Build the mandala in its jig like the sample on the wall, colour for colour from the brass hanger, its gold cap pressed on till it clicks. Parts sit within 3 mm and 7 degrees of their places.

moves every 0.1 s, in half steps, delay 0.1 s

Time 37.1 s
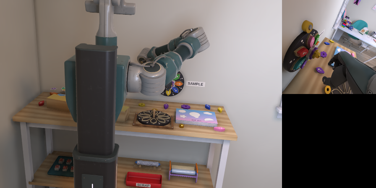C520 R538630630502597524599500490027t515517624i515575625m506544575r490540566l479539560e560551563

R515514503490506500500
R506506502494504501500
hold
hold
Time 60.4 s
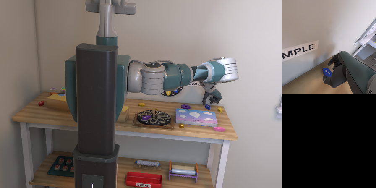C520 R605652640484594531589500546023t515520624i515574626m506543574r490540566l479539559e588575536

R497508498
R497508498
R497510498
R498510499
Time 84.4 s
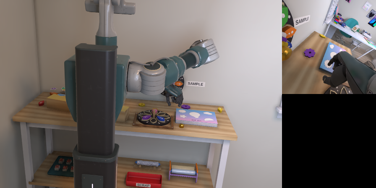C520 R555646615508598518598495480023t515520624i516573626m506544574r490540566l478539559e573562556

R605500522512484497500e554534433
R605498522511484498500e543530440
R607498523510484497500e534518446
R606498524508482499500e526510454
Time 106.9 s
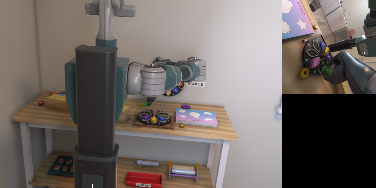C520 R519643608458590492515498401012t515529624i515567626m506544565r490541558l478542553e565583564

R564524477499470502500e506474499
R543522484500476500500
R523510492500484500500
R506508495498492499500
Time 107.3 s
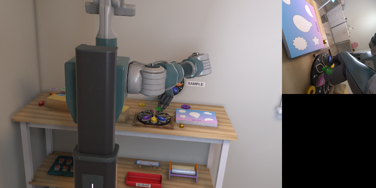C520 R534647603459590482536498407012t515529624i515567626m506544565r490541558l478542553e567578562

R500502497
hold
hold
hold
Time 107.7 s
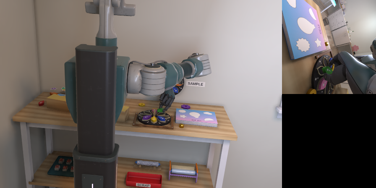C520 R535648602460590480540497408012t515529624i515567626m506544565r490541558l478542553e567578563

R497498500
R499500504500496500500
R500504507500494500500
R500508503
R498510499e491492509
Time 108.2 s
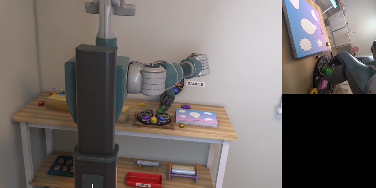C520 R536649604461589479542497409012t515529624i515567626m506544565r490541558l478542553e566579564

R498510499
R497508500
R500508497
R501504498
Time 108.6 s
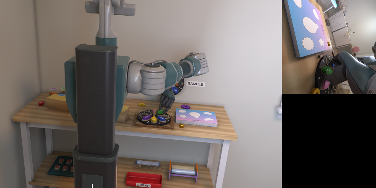C520 R536651604461589479542497409012t515529624i515567626m506544565r490541558l478542553e565578565

R500502500t499506498r500501500
R498500499505500496500
R497500498509500491500
R495500496511500488500
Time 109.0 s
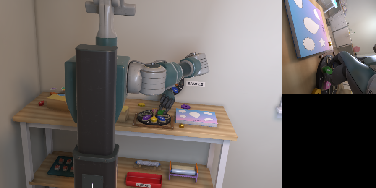C520 R536652604462591481542498409012t514529624i515567626m506544565r490542558l478542553e565578565

R494502495509500487500t500504500i501495499
R495500496507500490500t500501500i500498500
Rt500499500i500501500
Ri500502500
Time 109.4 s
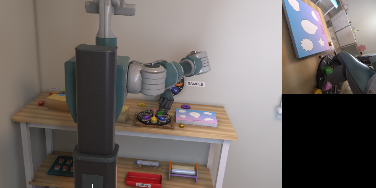C520 R536652604469594486542500409013t514528624i515567626m506544565r490542558l478542553e566576564

Rt500498500i500502500
Rt500498500i500502500
hold
Rt501498500m500499504r500498503l500499502
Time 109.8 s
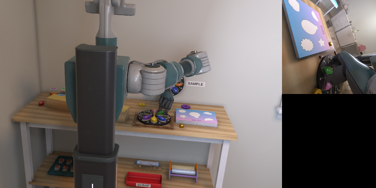C520 R536652604469594486542500409016t514526624i515570626m506544565r490542558l478542553e566576564

Rm500500506r500497504l501497503
Rm500499507r500499506l501498504
Rt501499500m500499504l500500502
Rm500499503r500501503l500500502
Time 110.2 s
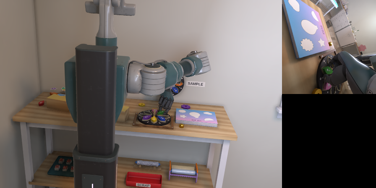C520 R536652604469594486542500409017t514525624i515571626m506543571r490540563l479539556e566576564

Rm500500502r500500502l500500502
Rr500500502
R503498502m500501502l500500502
R506494505t500498500i500501499
R506484505
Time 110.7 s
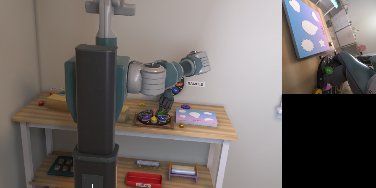C520 R536652604469594486542500409018t515524624i515571626m507543574r490541566l478539559e566576564

R505474504i500501500
R502468501
R498466499500498500500t500498500i500502500
R496466499502492497500
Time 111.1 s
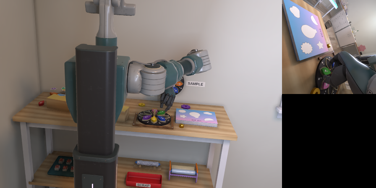C520 R538647605469594486542501409020t515522624i515572626m507544574r490541566l478539559e566574563

R491466499504484491500i500501500
R484456501508474486500
R480444503509468484500e477442508
R478440504512466484500e473430507
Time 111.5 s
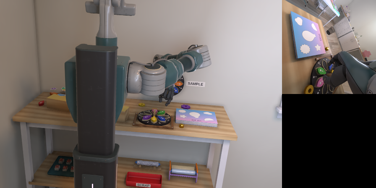C520 R536640606476596486552501415023t515521624i515573625m507544575r490541566l478539559e566569563

R476446502513466485500
R476462502513466485500
R478478504513468485500
R478490504515468486500
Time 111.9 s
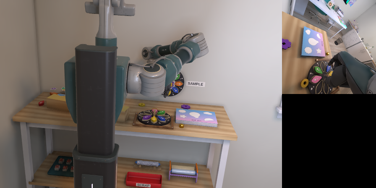C520 R532629607492599492574501433023t515521624i515573625m507544575r490541566l478539559e561557564

R476496502517466487500
R474498501517466490500
R476498502519466491500
R477500501517466493500
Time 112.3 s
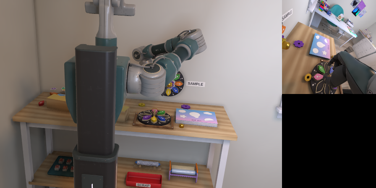C520 R527628608502600504589501454023t515521624i515573625m507544575r490541566l478539559e558553565

R480500500517468493500
R480498500519468494500
R483498500521468495500
R488500499517474497500
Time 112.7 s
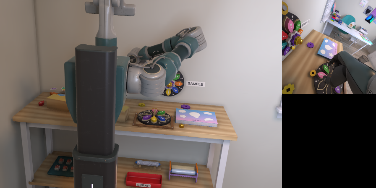C520 R524628610504598519597500477023t515521624i515573625m507544575r490541566l478539559e558550564

R492500497511482498500
R496500499506490499500
hold
hold
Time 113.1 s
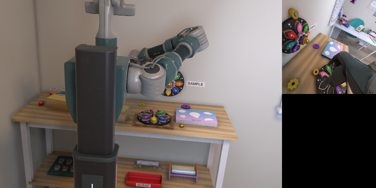C520 R523628610502597526599501489023t515521624i515573625m507544575r490541566l478539559e560550562

R498498496
Re498494499 B500504500
B501514500
B501527500
B502540500
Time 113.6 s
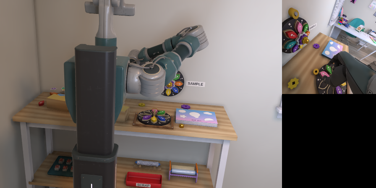C520 R521628610502597526599501489023t515521624i515573625m507544575r490541566l478539559e557549563

B502551500
B503559500
B502562500
B503563500
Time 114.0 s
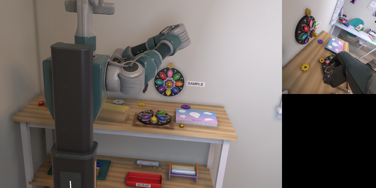C520 R500628613502597526599501489023t515521624i515573625m507544575r490541566l478539559e536549566

B503560500
B502555499
B502547500
B501536500
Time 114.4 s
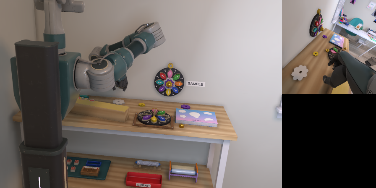C520 R474628617503597526599500489023t515521624i515573625m507544575r490541566l478539559e511549569

B501524500
B500511500
hold
hold
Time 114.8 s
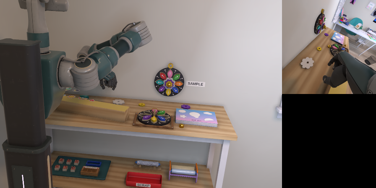C520 R462628618503597526599500489023t515521624i515573625m507544575r490541566l478539559e499549570

hold
hold
hold
R493498503500492500500t500499500i500501500 B500500500
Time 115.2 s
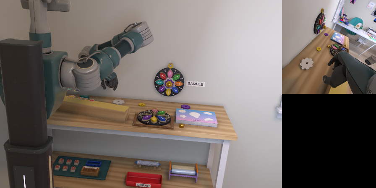C520 R463628618502597526599501489023t515521624i515573625m507544575r490541566l478539559e500549570

R491500506500482500500
R483500513503472500500
R475498521503466500500
R467498528503462500500
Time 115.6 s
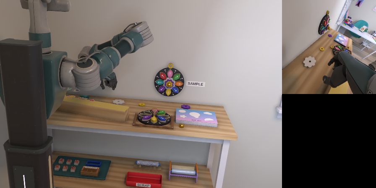C520 R461628619499596526600501501024t515520624i515574626m507544575r490541566l478539559e500549570

R463498530503462500500
R462500532502462501500
R461500534502462501500
R464500533503462502500
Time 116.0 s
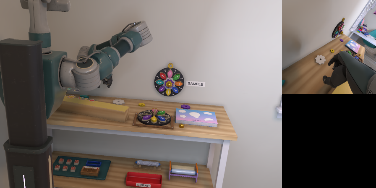C520 R454628626492596526596500529024t515520624i515574626m507544575r490541566l478539559e499549571

R464498533503464502500
R464498533503464502500e496500502
R461498534504462501500
R461498534503462500500
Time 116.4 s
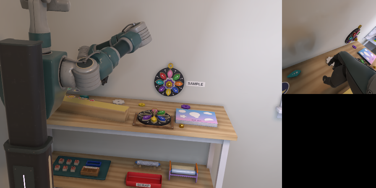C520 R446628634484596524584501554024t515520624i515574626m507544575r490541566l478539559e498549572

R462502532502462501500
R462510532502462504500
R464522533502464504500
R463536535502464501500
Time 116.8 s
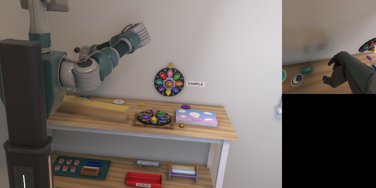C520 R437629641477595520565500576024t515520624i515574626m507544575r490541566l478539559e497551573

R461548534502462501500
R462556532503462502500
R464558533502464504500
R466554530502464504500e480536520
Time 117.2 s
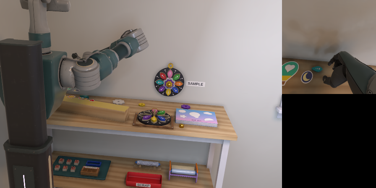C520 R429639649471595513542500591024t515520624i515574626m507544575r490541566l478539559e495558577

R471548526502464501500
R480536518502470501500
R487524511500478503500e497530508
R493512503502488501500
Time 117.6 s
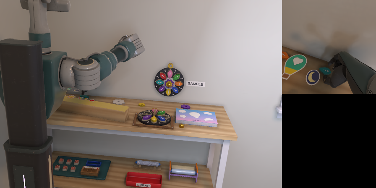C520 R423649655468594505517500599024t515520624i515574626m507544575r490541566l478539559e491564580

hold
hold
hold
hold
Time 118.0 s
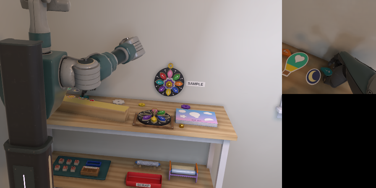C520 R423651655467594504512500599024t515520624i515574626m507544575r490541566l478539559e492567580

R500502500
R503504500499498502500
R501508498
R500510497
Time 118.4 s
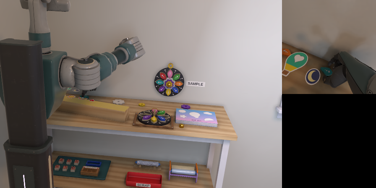C520 R423651655466594503511500599024t515520624i515574626m507544575r490541566l478539559e492567580

R498510499
R498510499
R498510499
R497510498
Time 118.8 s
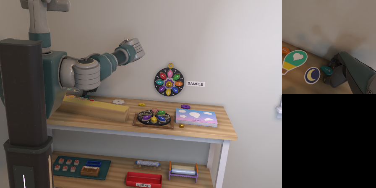C520 R423654655466594503511500599024t515520624i515574626m507544575r490541566l478539559e492569581

R497510498
R498508496
R500508497
R500508497
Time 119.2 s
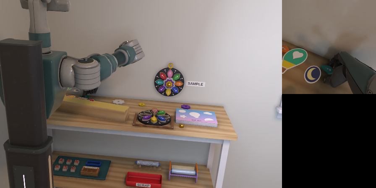C520 R423656655466594503511500599024t515520624i515574625m507544575r490541566l478539559e492571581

R497498498
R498498496
hold
R500500497
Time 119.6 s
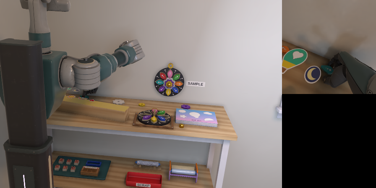C520 R423656655466594503511500599024t515520624i515574625m507544575r490541566l478539559e492571581

Ri500499500
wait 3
R498498499t500502500i500497500
Rt500504500i500495500
Ri500495500
Rt500504500i500495500
Rt500503500i500495500
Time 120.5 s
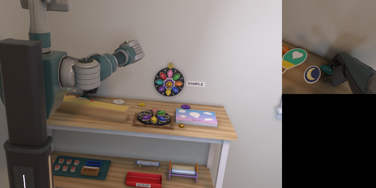C520 R423656655466594503511500599018t515523624i515569626m507544575r490541566l478539559e492571581

Rt500503500i500494500
Rt500503500i500494500
Rt500504500i500494500
Rt500503500i500496499m500500499
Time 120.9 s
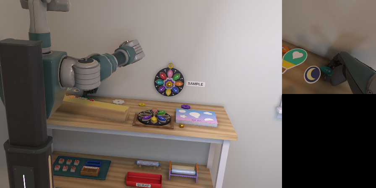C520 R423656655466594503511500599014t515525624i515564626m507544575r490541566l478539559e492571581

Rt501507498i501493497m500500497r500500497l501500498
hold
Rt501510498i502491498m500500497l501500497
Rm500500497r500500497
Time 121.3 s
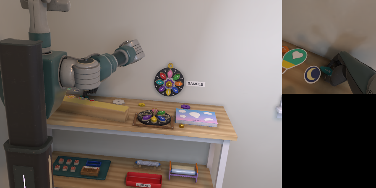C520 R423656655466594503511500599012t515526624i515563625m507544572r490541563l479539557e492571581

Rm500500497l500500498
Rt500508499m500500497r500500497l500500498
R498496496500502500500
R502486494500510500500m500500497r500500497l500501498
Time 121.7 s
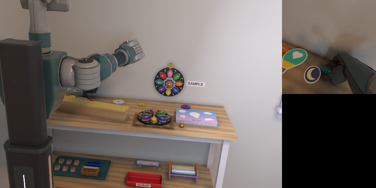C520 R423656655466594503511500599012t515526625i516563626m507544568r491540561l479539555e492571581

R509474491500518500500
R516458484500528500500
R524448478502536501500t501509498i500492498m500501498r499501499l500501499
R533450472502538501500
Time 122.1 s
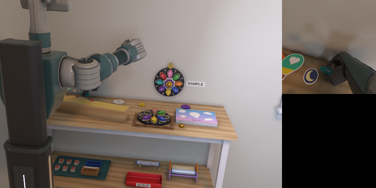C520 R426649653467594509527500596012t515526625i516563626m507544566r491540558l479540553e494568579

R537460470500538500500
R537476470500538500500
R535490469500538500500
R538498468500538500500e507494493
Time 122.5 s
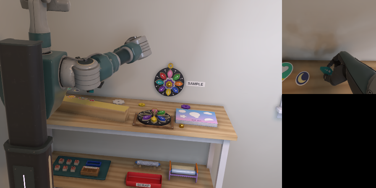C520 R434642647470593519553500585013t515526625i515563626m507545565r490541558l478541553e499565575

R538500468500538500500
R538500468500540500500
R537500470500540500500
R535500469501538498500
